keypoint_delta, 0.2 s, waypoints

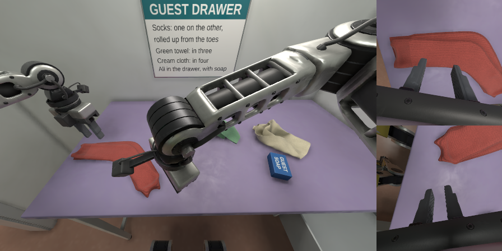R -44 318 156, -13 98 17, -58 -21 79, 20. L -336 330 308, 8 100 -1, 98 -8 -19, 44. Base. Head 0 43. Camera 1246, 0 68 73, 100 0 0

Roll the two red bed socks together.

R527484503523508468477492532 L544488500490503492484497508 B500500500
